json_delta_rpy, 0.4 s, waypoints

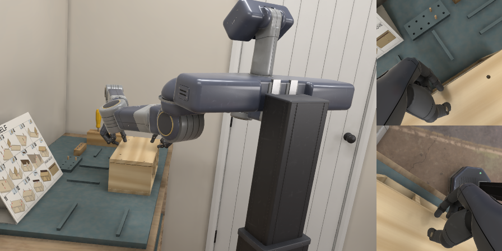R 615 19 193, 34 52 -78, -41 -67 -62, 14, tips 15 21 125, 17 57 123, 6 43 74, -10 40 66, -21 39 59. L 705 161 184, -11 -58 -81, -51 -67 55, 15, tips 15 -21 124, 16 -59 123, 6 -44 74, -10 -40 66, -21 -39 59. Base. Camera -740 669 678, 84 -49 -25, -48 -87 10

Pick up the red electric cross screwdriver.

{"right": {"position": {"x": -28.6, "y": -44.6, "z": 50.5}, "grip": 0.22, "thumb": {"thumb_x": -0.1, "thumb_y": -0.1, "thumb_z": 0.0}, "index": {"index_x": -2.2, "index_y": 14.7, "index_z": 2.1}, "middle": {"middle_x": -0.1, "middle_y": 0.4, "middle_z": 0.5}, "ring": {"ring_x": 0.0, "ring_y": 0.0, "ring_z": 0.3}, "little": {"little_x": 0.6, "little_y": 0.1, "little_z": 0.0}}, "left": {"position": {"x": -3.8, "y": -26.1, "z": 13.1}, "rotation": {"roll": 9.2, "pitch": -3.6, "yaw": -7.6}, "grip": 0.22, "thumb": {"thumb_x": 0.0, "thumb_y": 0.1, "thumb_z": 0.0}, "index": {"index_x": -0.8, "index_y": -12.6, "index_z": 2.2}, "middle": {"middle_x": -0.1, "middle_y": 0.1, "middle_z": -0.2}, "ring": {"ring_x": -0.1, "ring_y": -0.4, "ring_z": -0.2}, "little": {"little_x": 0.3, "little_y": 0.4, "little_z": 0.0}}, "base": {"forward": 0.0, "left": -0.1, "turn_left": 0.0}}
